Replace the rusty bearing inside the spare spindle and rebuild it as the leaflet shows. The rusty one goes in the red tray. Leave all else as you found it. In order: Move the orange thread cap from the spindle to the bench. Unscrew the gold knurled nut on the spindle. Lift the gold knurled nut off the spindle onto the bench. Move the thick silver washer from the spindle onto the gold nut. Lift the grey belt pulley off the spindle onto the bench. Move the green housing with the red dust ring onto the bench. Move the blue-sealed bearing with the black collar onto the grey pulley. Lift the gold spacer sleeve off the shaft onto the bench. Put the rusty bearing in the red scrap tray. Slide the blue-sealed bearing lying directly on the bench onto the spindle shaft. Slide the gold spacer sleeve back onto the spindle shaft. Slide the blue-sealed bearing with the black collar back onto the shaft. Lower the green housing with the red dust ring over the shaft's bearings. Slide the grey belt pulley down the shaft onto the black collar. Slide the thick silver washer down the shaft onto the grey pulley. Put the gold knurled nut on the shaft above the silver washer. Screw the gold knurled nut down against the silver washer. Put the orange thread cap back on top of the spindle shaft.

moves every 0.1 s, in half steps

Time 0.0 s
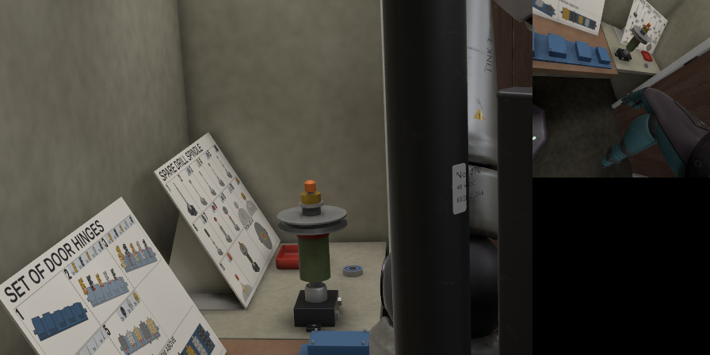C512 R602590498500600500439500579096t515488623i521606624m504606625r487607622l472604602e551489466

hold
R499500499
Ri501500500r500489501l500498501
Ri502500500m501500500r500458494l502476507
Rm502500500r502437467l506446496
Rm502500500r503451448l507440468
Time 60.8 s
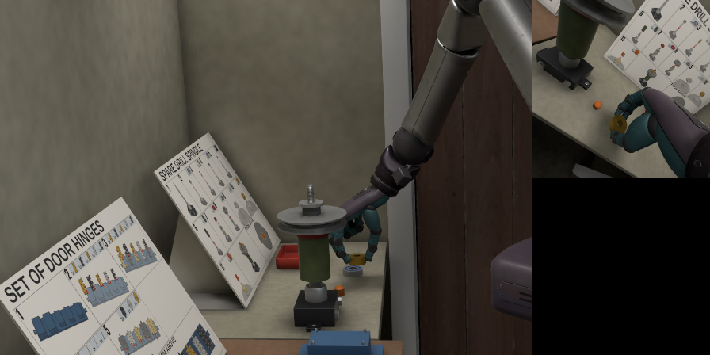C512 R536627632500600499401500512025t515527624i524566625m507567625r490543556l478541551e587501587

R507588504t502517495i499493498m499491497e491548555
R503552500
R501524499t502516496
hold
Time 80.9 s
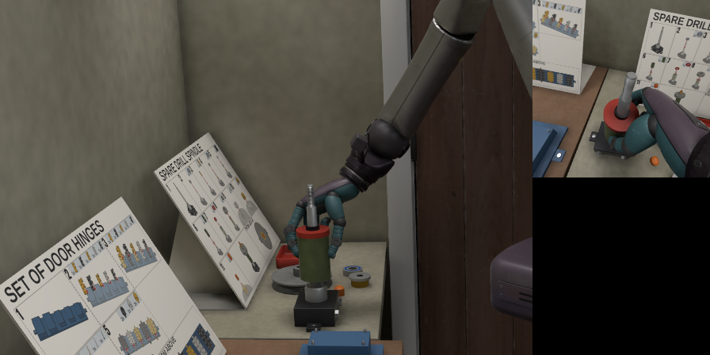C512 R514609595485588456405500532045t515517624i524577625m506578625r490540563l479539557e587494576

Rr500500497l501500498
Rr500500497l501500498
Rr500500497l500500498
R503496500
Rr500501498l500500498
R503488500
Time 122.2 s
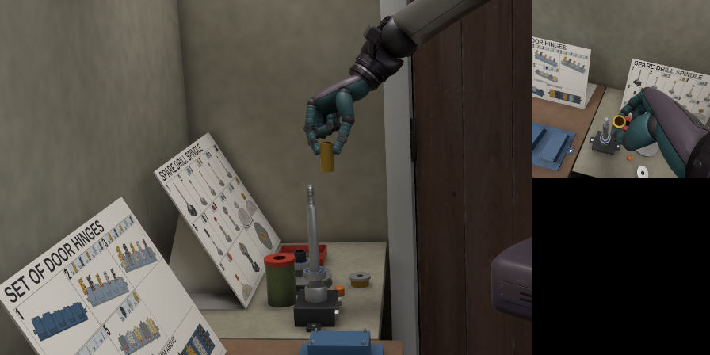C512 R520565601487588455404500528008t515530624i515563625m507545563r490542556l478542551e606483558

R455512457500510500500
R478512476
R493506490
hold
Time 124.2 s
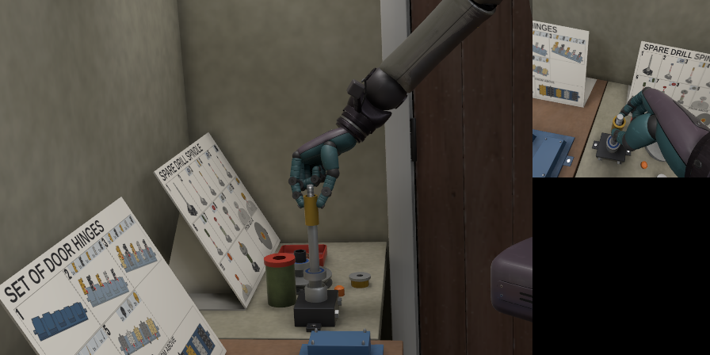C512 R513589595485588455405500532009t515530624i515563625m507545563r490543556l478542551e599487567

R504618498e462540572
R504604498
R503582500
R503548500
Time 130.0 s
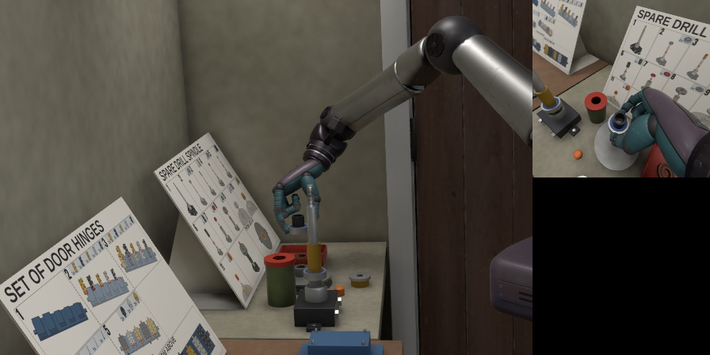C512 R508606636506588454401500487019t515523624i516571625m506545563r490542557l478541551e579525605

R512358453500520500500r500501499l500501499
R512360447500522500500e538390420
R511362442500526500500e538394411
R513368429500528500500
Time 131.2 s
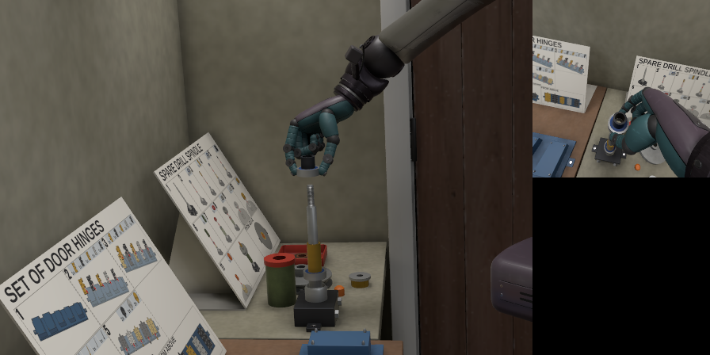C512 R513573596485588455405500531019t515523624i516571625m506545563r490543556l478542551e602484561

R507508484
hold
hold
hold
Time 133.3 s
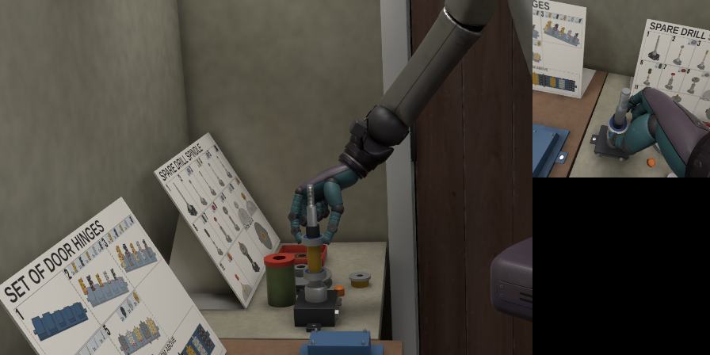C512 R514603596485588455405500532020t516523624i515571625m506545563r490543556l478542551e593492576

Rt500521496i503481496m500499504
Rt499504501i501501502m499498522r500500501l500500501
Rt499481502i503521502m499515549r500499502l501499503
R501500499t499471500i505528500m500547554r500499505
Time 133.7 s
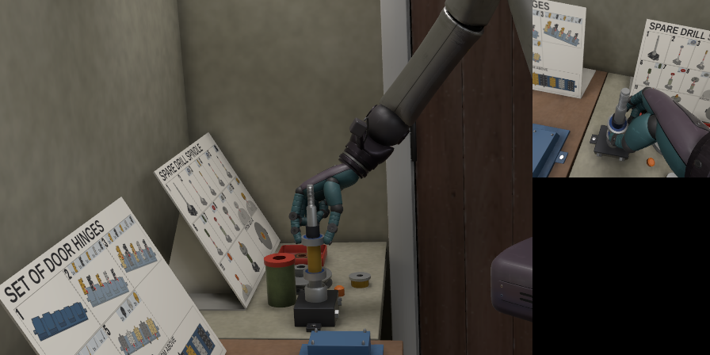C512 R514603596485588455405500532026t515519626i517578628m505543590r490542557l478542552e593492576

Rt500469497i504522498m501562535r500499505l501497505
Rt500481496i505514497m501553517r500499504l501498505
Ri503508498r500500502l500499504
Rt500497499r500500502l500500503
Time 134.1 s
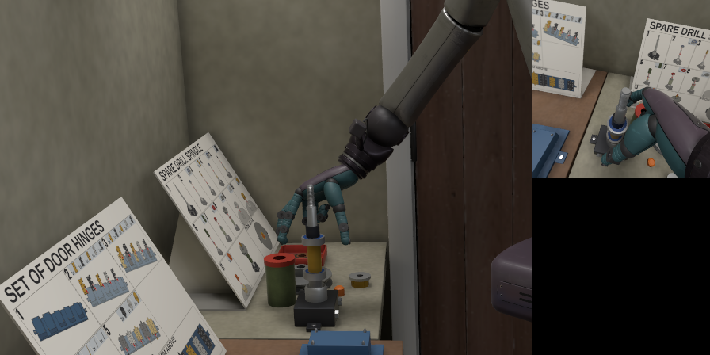C512 R513603596485588455405500532096t515489623i523604625m506605625r490541562l479539557e593492576

Rm500501500r500500502
R506498508t500516502i500488501m500489500r500499503
R511498527t500517502m500488500
R508504555500498500500i500488500m500488500
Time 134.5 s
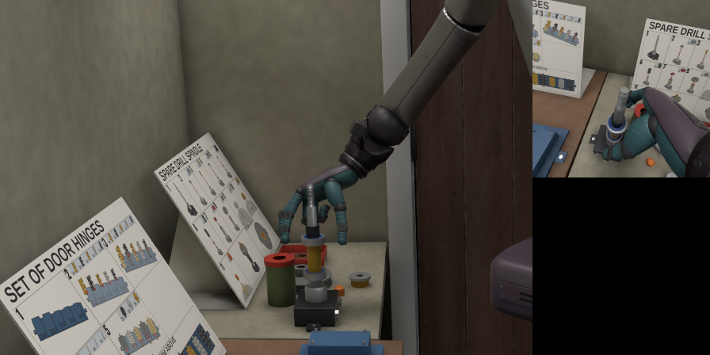C512 R514603597485588455405500532081t515500625i523595626m506598625r490540566l479539559e593493576

R495510584500494500500t500503500i500497500m500495500
R470524595500486500500t500501500i500496500m500495500
R437534586500480500500t500502500i500499500m500499500
R418540563500476500500t500512500i500495500m500495500r500500498l500500499
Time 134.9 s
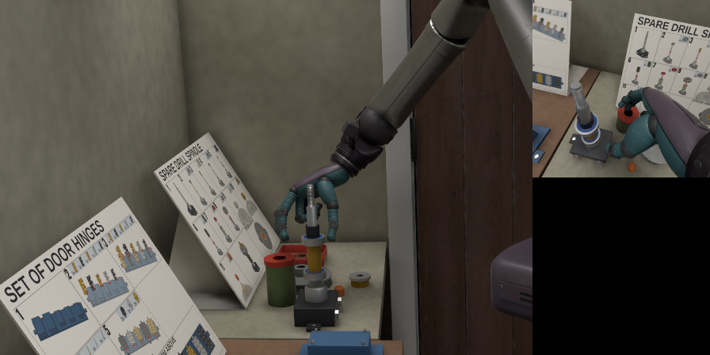C512 R510606611488588454403500526070t515505625i523589626m506591625r490540566l479539559e588500586

R419536539500478500500t500502500i500499500m500498500r500500501l501500500
R440526523501484501500t501512499i500493500m500492499r500500499l500500499
R468514511t500494500i500501500m501500500r500500501l500500501
Rm500502500
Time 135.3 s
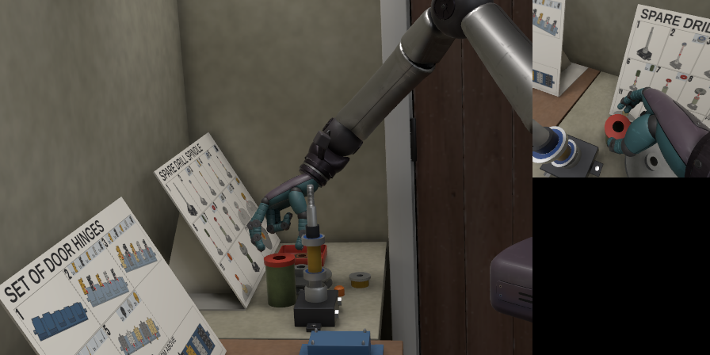C512 R499611616493588453401500515056t515513625i523585626m506585625r490540565l479539559e579510592

hold
Rt500497499m500501500
R501498499
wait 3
R500498500
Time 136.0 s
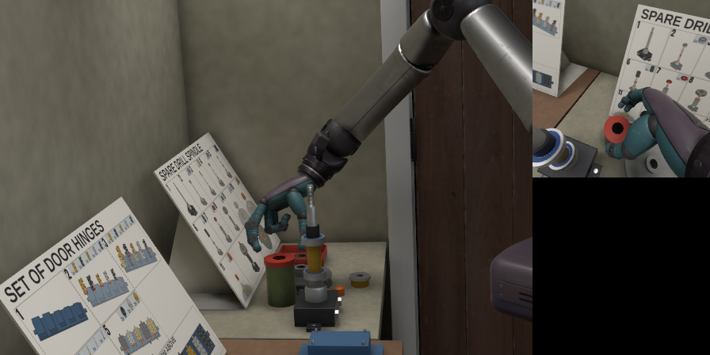C512 R498611616493588454401500515068t515505624i523588626m506589625r490540566l478539560e579510592

hold
hold
hold
R503514500
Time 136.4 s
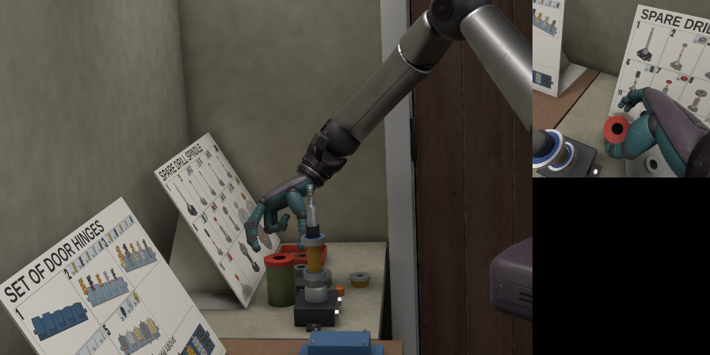C512 R498611616493588454401500515068t515505624i523588626m506589625r490540566l478539560e579510592

R503532500
R503556500e483532520
R503572500
R503572500
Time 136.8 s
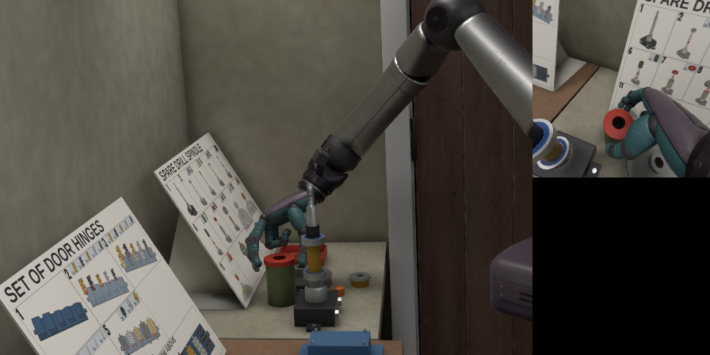C512 R498621616493588454401500515068t515505624i523588626m506589625r490540566l478539560e577515595

R501562499
R503538500
hold
hold
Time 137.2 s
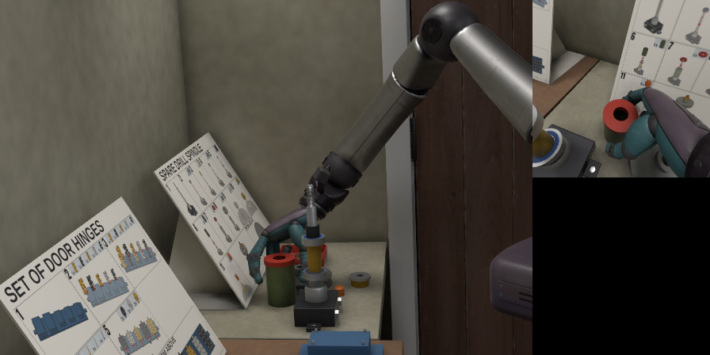C512 R498627616493588454401500515068t515505624i523588626m506589625r490540566l478539560e575519598

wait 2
R501498499
Rt500507500i500495500m500494500
Rt500514500i500489500m500488500
Ri500490500m500488500
R501498499500498500500t500511500i500489500m500488500
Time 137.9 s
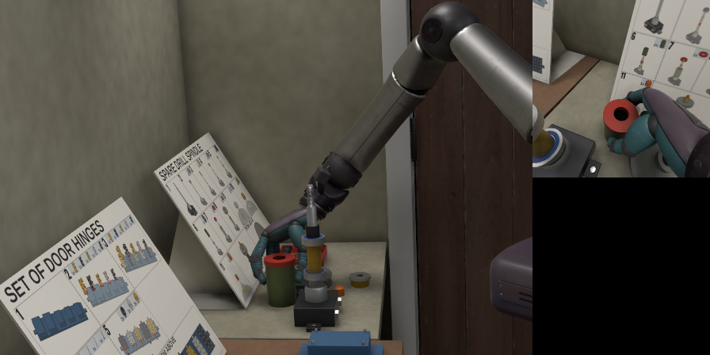C512 R498627616493588454401500515049t515515624i523579626m506579625r490540566l478539560e575519598

Rt500507499i500498499m500498499l500500499
Rt502525495i499490498m500490497r500500498l500500498
Rt504542486i498482495m499482493r500500497l501500497
Rt504545483i498479495m499479492r500500497
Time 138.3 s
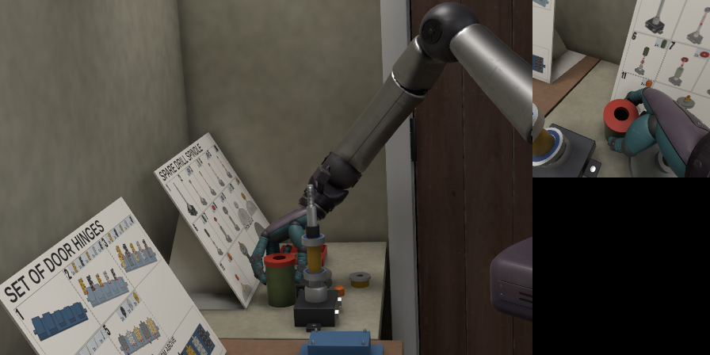C512 R498627616493588454401500515045t515517624i523577625m506578625r490540564l479539558e575520598

Rt505547482i498475494m499475492r500500497l501501497
Rr500500497
Rr500500497l500500498
Rt504547481r500500497l500500498
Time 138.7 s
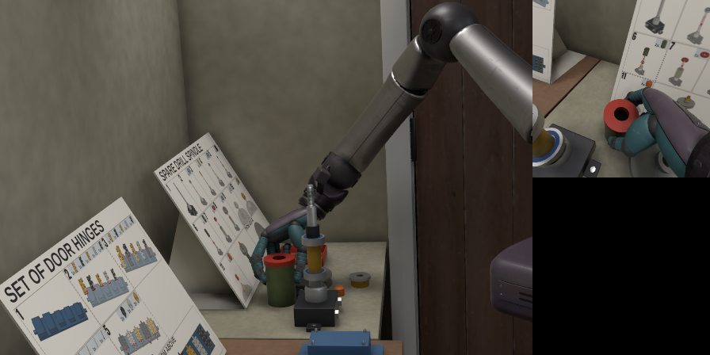C512 R498627616493588454401500515044t515517624i524576625m506577625r490540561l479540555e575520598

R503496500
R503488500r500501497l500501498
R503480500500502500500
R503462500
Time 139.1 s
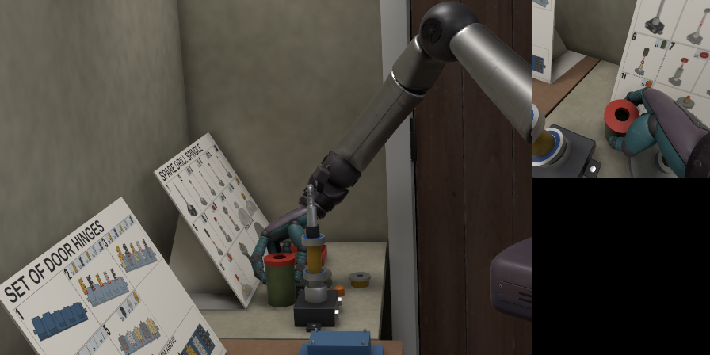C512 R498627616493588454401500515044t514517624i524576625m505577625r490541557l478541552e575519598

R503444500m500475491r499501499l500501499
R503422500
R503404500
R504386498t506547481r500502499
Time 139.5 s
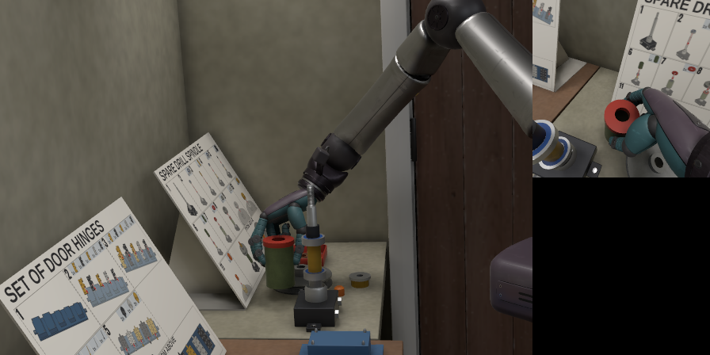C512 R498616616493588454401500515044t514517624i524576625m506578625r490541556l478542551e578513594

R506372494500502500500e521436446
R511362488500504500500e527432437
R514356483500506500500e534430430
R521356475500508500500e542432427
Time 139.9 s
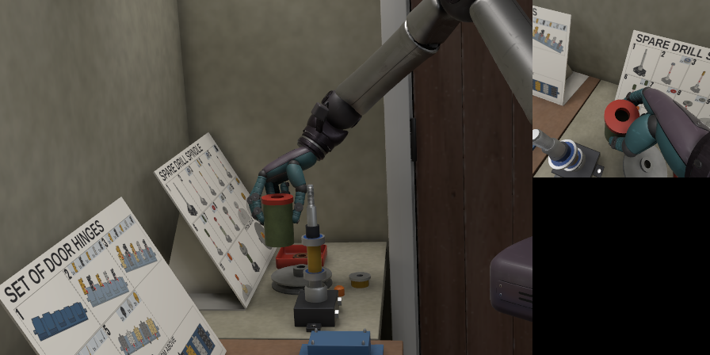C512 R499595615492588454402500517044t514517624i524576625m506577625r490543556l478542551e582502584

R526358470499510501500e549434423
R534364461500512500500
R539374451500514500500
R544396445500514500500
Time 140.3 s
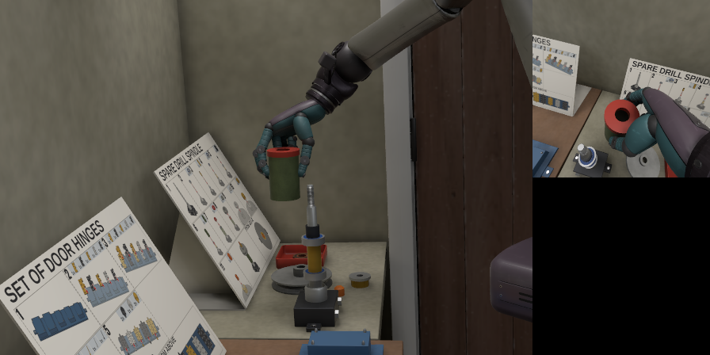C512 R503573609489589455403500524044t514517624i524576625m506577625r490543556l478542551e591490570

R548420441500514500500
R547450442500510500500t507547481
R543470447500508500500
R533486457
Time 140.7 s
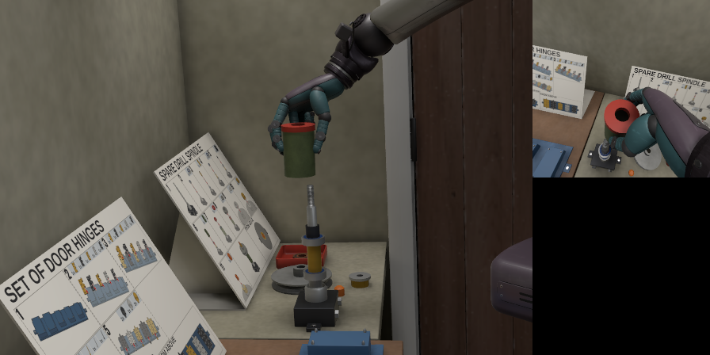C512 R511563599486589456405500531044t514517624i524576625m506577625r490543556l478542551e601484558

R525492468497504500500
R515496481
hold
R506496497500500500500
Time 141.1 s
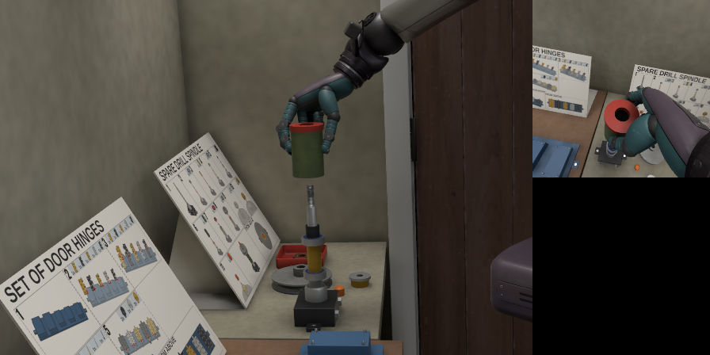C512 R513563595485588455405500532044t515517624i524576625m506577625r490543556l478542551e604483554

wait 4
R504496501
hold
hold
R504504501501500499500
R504516498504500496500
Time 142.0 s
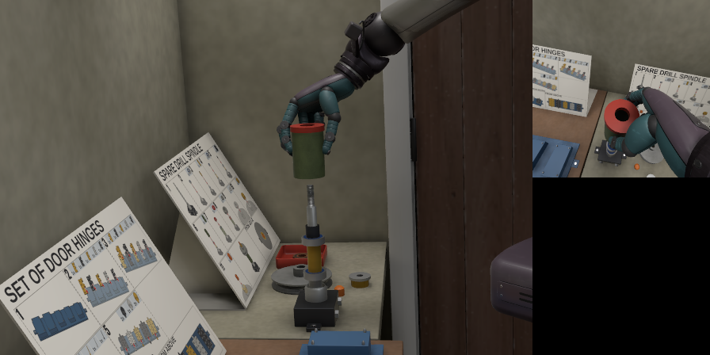C512 R514564595485588456405500532044t515517624i524576625m506577625r490543556l478542551e604483554

R504536498
R503554497
R503574500
R503586500
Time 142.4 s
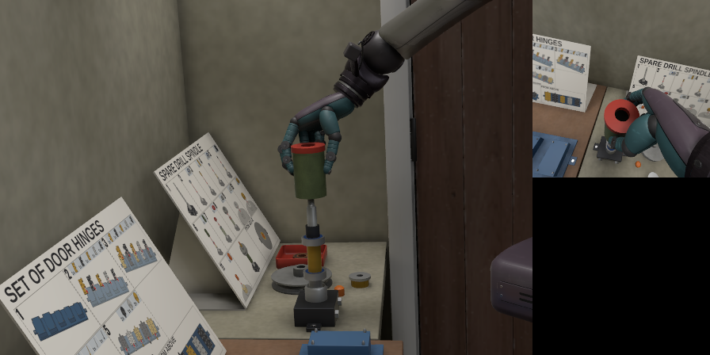C512 R514574595487589457405502532044t515517624i524576625m506577625r490543556l478542551e602483557

R504588501
R503578500
R504560501
R506544500
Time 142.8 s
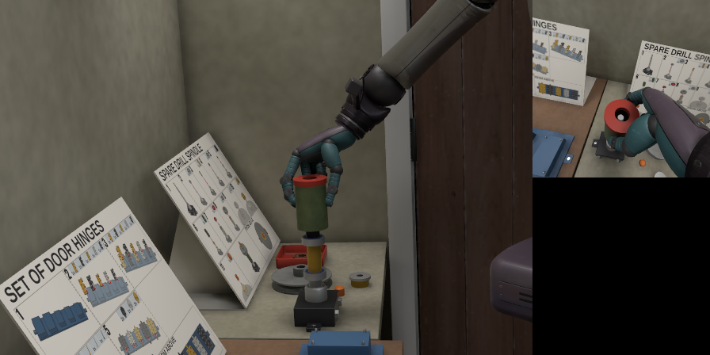C512 R514587595487589457405502532044t515517624i524576625m506577625r490543556l478542551e598486563

R504530498
R504522498t507547481i497476494
R503512500
hold
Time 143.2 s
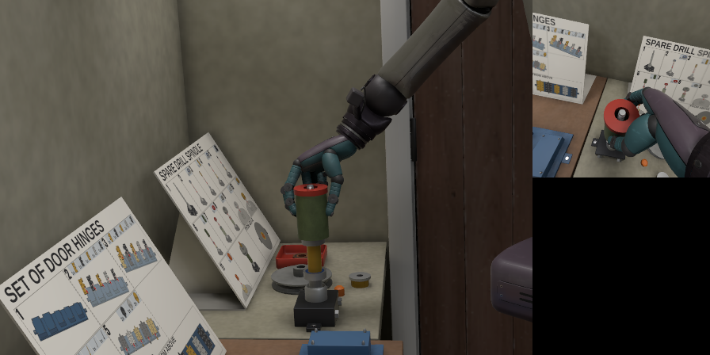C512 R514590595486589457405501532044t516517624i523577625m506577625r490543556l478542551e596487566

hold
R503504500501500499500
hold
hold
R504504498497500497500
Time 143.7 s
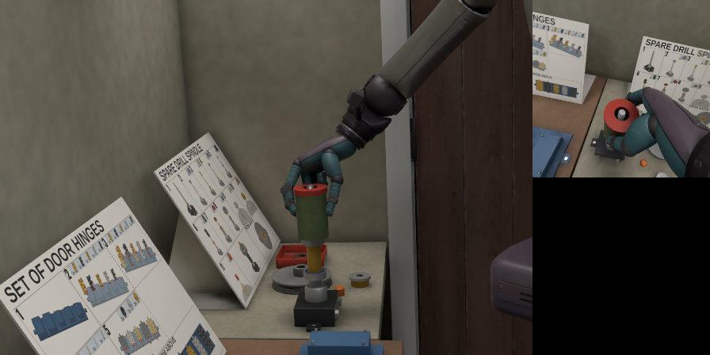C512 R514590595486589457405501532044t517517625i523577625m506577625r490543556l478542551e596487566

R504504498494500497500
R506504497496500493500
R507504498500502489500
R507504498505500489500t503547481m500476492
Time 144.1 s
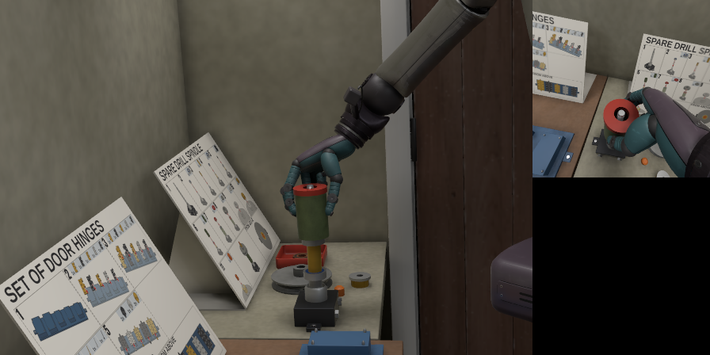C512 R514590595489589456405504532044t517517624i523577625m506577625r490543556l478542551e596487566

R506504500511500494500
R506504500511500503500
R504504501510500510500
R503504500502500513500
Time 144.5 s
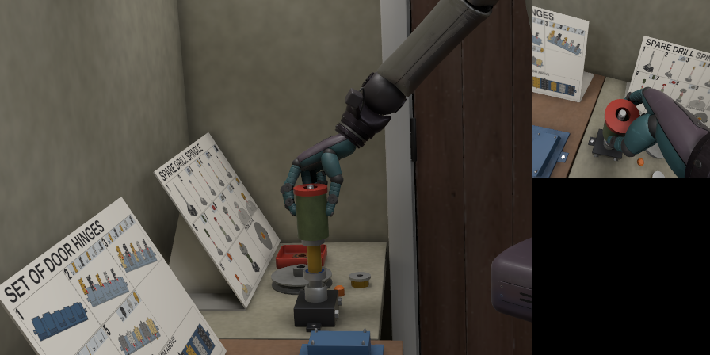C512 R514590596487591462405500532045t517517624i524576625m507577625r490543556l478542551e597487564

R500504500496500513500
R500502497489500509500
R501496496485500505500
R503494497486500497500
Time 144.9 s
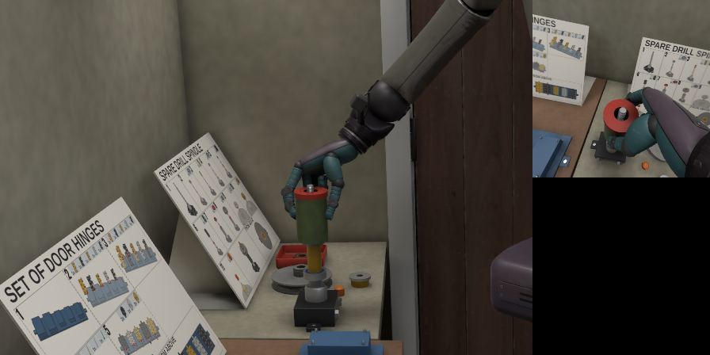C512 R513591595483588456405498532045t516517624i523576625m507577625r490543556l478542551e597488567

R503494497490500490500
R504494498500500492500
R506494500507500496500
R506494500508500500500
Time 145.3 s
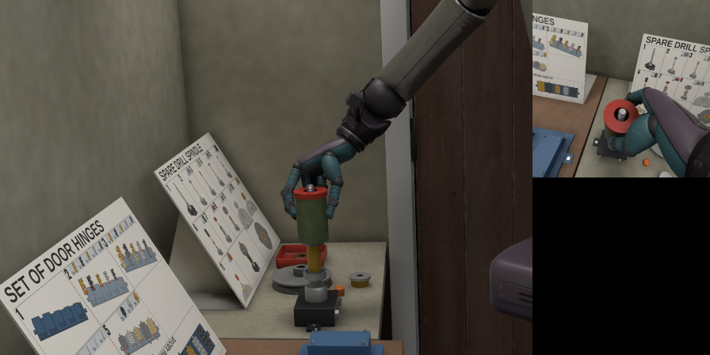C512 R514591595487589456405502532045t515517624i523576625m507577625r490543556l478542551e596488567

hold
R504494501503500500500
hold
hold
R503496500
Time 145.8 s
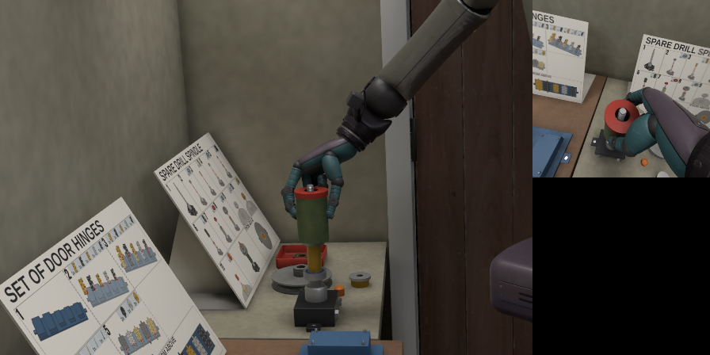C512 R514591595487590457405501533045t515517624i523576625m507577626r490543556l478542551e596487566

R503502500
R503512500501500499500
R503530500
R503548500501500496500
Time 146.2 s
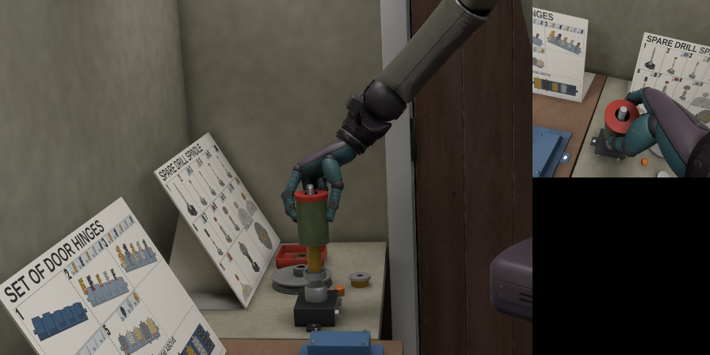C512 R514593595487590458405501532045t515517624i523576625m507577626r490543556l478542551e596488567

R503554500501500496500
R503548500
R503534500
R503522500501500499500
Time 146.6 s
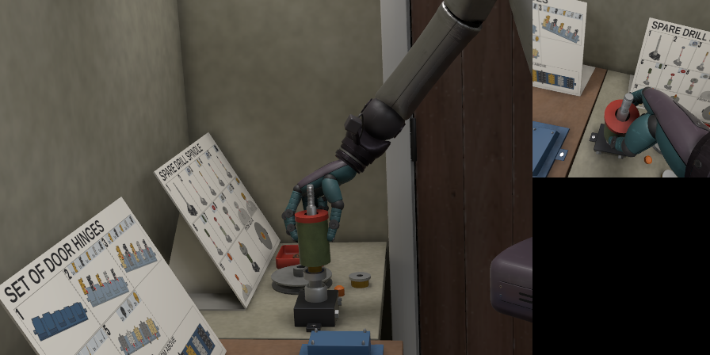C512 R514602595489590458405503532045t515517624i523576625m507577626r490543556l478542551e592491572

R503512500
R503508500500500500500
R503504500500500503500
R504500501497500506500e497504509
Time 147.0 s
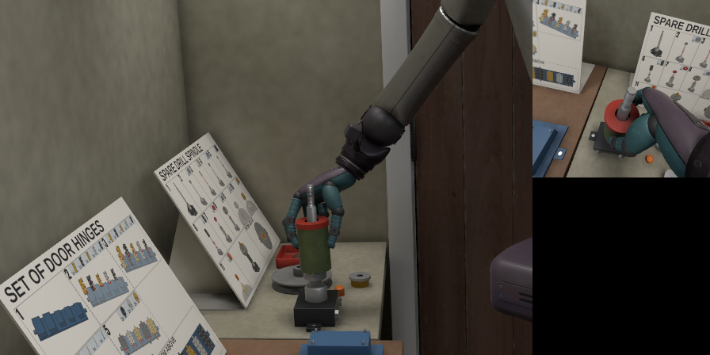C512 R514605595489590459405503532045t515517624i523576625m507577626r490543556l478542551e592492574

R504498501497500506500
R504500501
R503504500
R503508500
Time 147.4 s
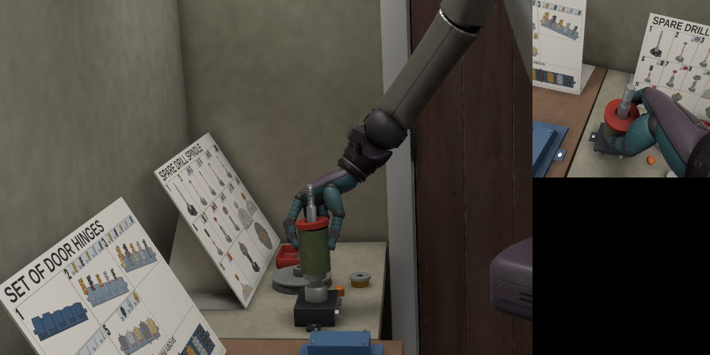C512 R514605595487590457405502532045t515517624i523576625m507577626r490543556l478542551e591492575

R503512500
R504518498
R504522498
hold
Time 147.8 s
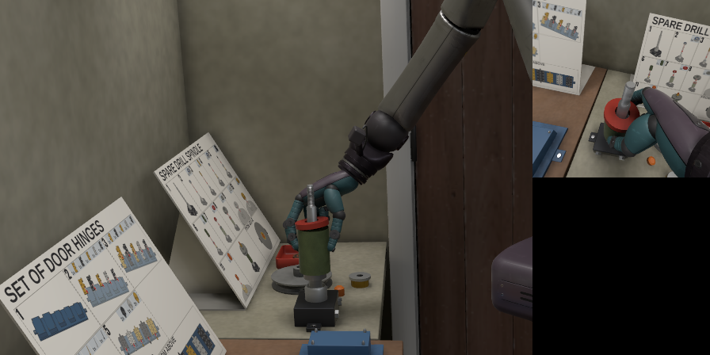C512 R514607595486590458405501532045t517517625i524577625m507577625r490543556l478542551e591493577

hold
R504498498
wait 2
R503502500t501526494i499488498m499487496
Rt500501500i500500501m500499500
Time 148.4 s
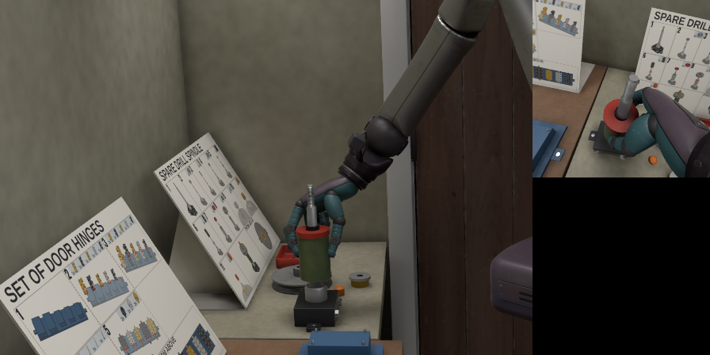C512 R514609595487590458405501532045t516517624i524577625m507577625r490543556l478542551e590494578

R503502500500498500500t500498500i500502500m500502500
Rt500496500i500504500m500504500
Rt500489499i500510499m500509500r500499502l500499501
Rt499486499i500515499m500514499r500497503l500498504
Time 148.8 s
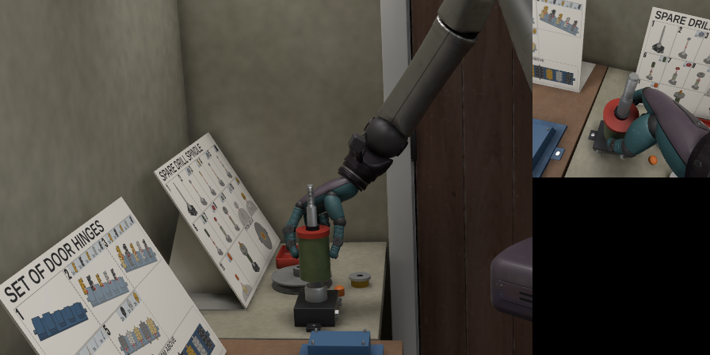C512 R514609595487590457405501532057t516511624i524583626m507583626r490543556l478541551e590494578

R503498500t499492500i500507500m500507500r500499505l500499503
R503498503t500499500i500501500m500501500r500499503l501499505
R509498520t500502500i500497500r500500502
R515498539500502500500t500502500r500500502l501499504
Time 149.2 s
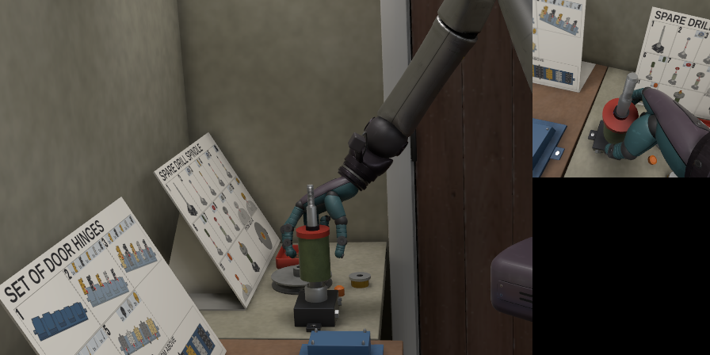C512 R514609596487590457405501531070t515504624i524589625m507589625r490541561l478539557e590494578

R524494573503500500500r500500502l500500502
R531490601506498500500r500500502l500500502
R524478620511494497500r500500502
R514470621520490494500r500500502
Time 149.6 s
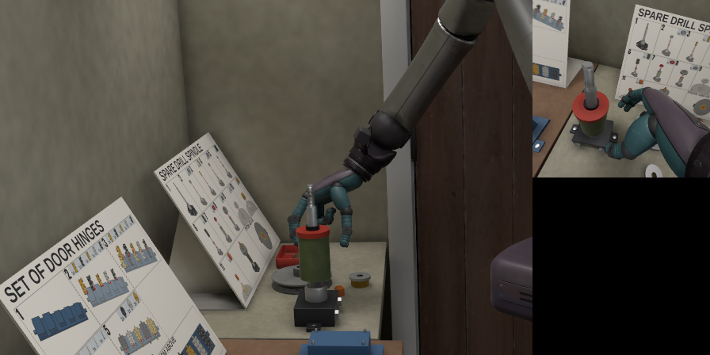C512 R518608611488591460405501531069t515505624i524589625m507589625r490541564l478539559e591496582

R494472605527484492500r500500502
R478484584535478492500
R468514566537474494500
R463544559538470495500e457540528
